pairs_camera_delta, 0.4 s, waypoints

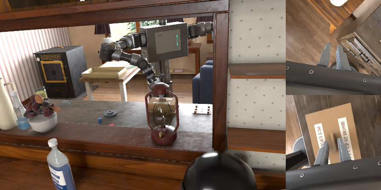R 132 7 1689, 49 85 20, -30 38 -87, 22. L 677 -141 1747, 21 98 -6, -96 19 -21, 16. Camera 753, -10 -92 -37

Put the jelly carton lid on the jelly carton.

R: position x=-46 y=-86 z=-21 rotation rx=-0.5 ry=-0.2 rz=-0.2 grip=+48 | L: position x=+0 y=+0 z=+0
